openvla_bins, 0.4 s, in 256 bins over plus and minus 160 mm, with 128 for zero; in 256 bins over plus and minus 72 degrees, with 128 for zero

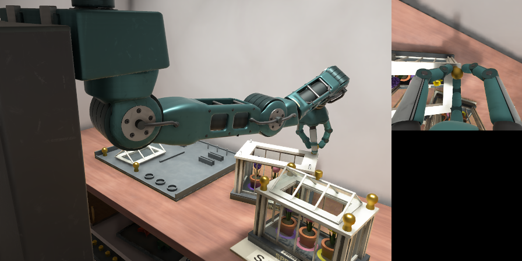R 382 49 1038, 23 86 45, 66 20 -73, 22, tips 0 -18 153, 18 10 153, -17 10 153. Base. Camera 573, 2 -94 -34

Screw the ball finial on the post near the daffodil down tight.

128 128 128 127 173 144 9 128 134 125 121 124 124 136 124 124 128 128 128
